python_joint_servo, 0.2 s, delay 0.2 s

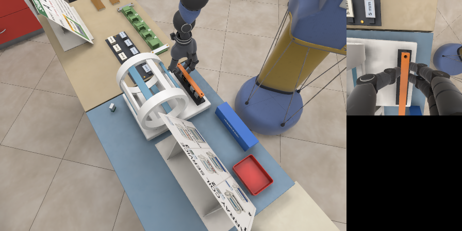R joints -13 116 2 114 -69 19 -20, 557 -639 103, -2 1 -100, -77 64 2, 11, tips 0 -17 175, 15 17 178, -15 17 178. Torso joints 613. Base. Camera 1131 -470 844, -41 -16 -90, -34 94 -1
arm.servo_j([-0.232, 2.026, 0.036, 1.986, -1.201, 0.329, -0.345])
arm.gripper.move(0.011)
arm.move_thumb(0.000, -0.017, 0.175)
arm.move_index(0.015, 0.017, 0.178)
arm.move_middle(-0.015, 0.017, 0.178)
torso.move(0.613)
base.move(0.000, 0.000, 0.000)

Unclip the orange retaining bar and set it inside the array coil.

arm.servo_j([-0.197, 2.058, 0.023, 1.982, -1.208, 0.371, -0.351])
arm.gripper.move(0.000)
arm.move_thumb(0.000, 0.009, 0.162)
arm.move_index(0.015, -0.006, 0.168)
arm.move_middle(-0.015, -0.005, 0.168)
